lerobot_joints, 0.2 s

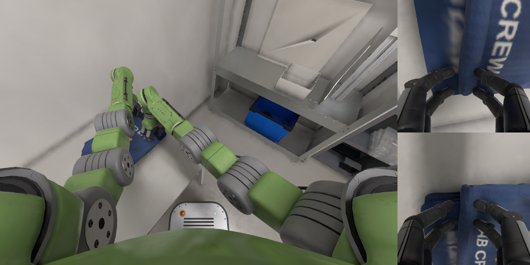R joints -42 50 17 26 156 111 44, 498 249 58, -13 17 -98, -77 60 21, 31, tips 18 -23 147, 18 24 147, -18 24 147, -18 -24 147. L joints 15 51 16 24 26 -115 -15, 639 403 57, -11 19 -98, -78 59 20, 31, tips 18 23 147, 18 -23 146, -18 -24 146, -18 24 146. Torso joints 687. Base. Head 0 58. Camera 102 1 720, 53 0 -85, 0 -100 0
{"right_j1.pos": -41.9, "right_j2.pos": 49.6, "right_j3.pos": 16.8, "right_j4.pos": 25.7, "right_j5.pos": 156.5, "right_j6.pos": 110.7, "right_j7.pos": 44.4, "right_grip.pos": 24, "right_thumb_x.pos": 18.1, "right_thumb_y.pos": -23.1, "right_thumb_z.pos": 146.5, "right_index_x.pos": 18.4, "right_index_y.pos": 23.6, "right_index_z.pos": 146.8, "right_middle_x.pos": -18.4, "right_middle_y.pos": 24.0, "right_middle_z.pos": 146.5, "right_ring_x.pos": -18.4, "right_ring_y.pos": -23.8, "right_ring_z.pos": 146.5, "left_j1.pos": 15.1, "left_j2.pos": 50.9, "left_j3.pos": 16.0, "left_j4.pos": 24.1, "left_j5.pos": 26.1, "left_j6.pos": -115.4, "left_j7.pos": -15.1, "left_grip.pos": 24, "left_thumb_x.pos": 18.3, "left_thumb_y.pos": 23.5, "left_thumb_z.pos": 146.8, "left_index_x.pos": 18.4, "left_index_y.pos": -23.0, "left_index_z.pos": 146.2, "left_middle_x.pos": -18.4, "left_middle_y.pos": -23.6, "left_middle_z.pos": 146.4, "left_ring_x.pos": -18.4, "left_ring_y.pos": 23.6, "left_ring_z.pos": 146.5, "t1.pos": 687.4, "forward.pos": 0.0, "left.pos": 0.0, "turn_left.pos": 0.0, "pan.pos": 0.0, "tilt.pos": 58.0}

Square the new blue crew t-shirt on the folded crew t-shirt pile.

{"right_j1.pos": -42.2, "right_j2.pos": 50.3, "right_j3.pos": 16.0, "right_j4.pos": 25.3, "right_j5.pos": 156.7, "right_j6.pos": 110.1, "right_j7.pos": 44.8, "right_grip.pos": 16, "right_thumb_x.pos": 18.1, "right_thumb_y.pos": -18.2, "right_thumb_z.pos": 146.5, "right_index_x.pos": 18.4, "right_index_y.pos": 17.8, "right_index_z.pos": 146.9, "right_middle_x.pos": -18.4, "right_middle_y.pos": 19.1, "right_middle_z.pos": 146.5, "right_ring_x.pos": -18.4, "right_ring_y.pos": -18.9, "right_ring_z.pos": 146.5, "left_j1.pos": 15.3, "left_j2.pos": 50.2, "left_j3.pos": 16.2, "left_j4.pos": 24.5, "left_j5.pos": 25.8, "left_j6.pos": -115.1, "left_j7.pos": -15.4, "left_grip.pos": 17, "left_thumb_x.pos": 18.3, "left_thumb_y.pos": 17.8, "left_thumb_z.pos": 147.0, "left_index_x.pos": 18.4, "left_index_y.pos": -19.0, "left_index_z.pos": 147.2, "left_middle_x.pos": -18.4, "left_middle_y.pos": -18.7, "left_middle_z.pos": 146.4, "left_ring_x.pos": -18.4, "left_ring_y.pos": 18.8, "left_ring_z.pos": 146.7, "t1.pos": 687.1, "forward.pos": 0.0, "left.pos": 0.0, "turn_left.pos": 0.0, "pan.pos": -0.1, "tilt.pos": 58.0}
